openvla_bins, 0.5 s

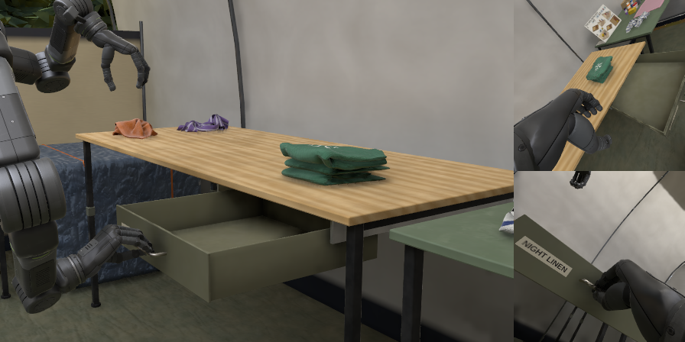R -236 164 1214, 79 24 56, 27 -96 3, 0, tips 15 44 123, 21 51 125, 4 48 123, -13 52 122, -28 56 109. L -322 -213 1435, 9 98 18, -100 9 -1, 50, tips 15 -14 124, 21 -79 125, 4 -80 125, -13 -80 122, -27 -82 109. Base. Camera 1062, 0 -98 -18

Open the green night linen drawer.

120 129 122 128 128 128 0 128 128 128 128 128 128 128 128 128 128 128 128 128 128 128 128 128 128 128 128 128 133 128 128 128 128 128 128 128 128 128 128 128 128 128 128 128 128 128 128
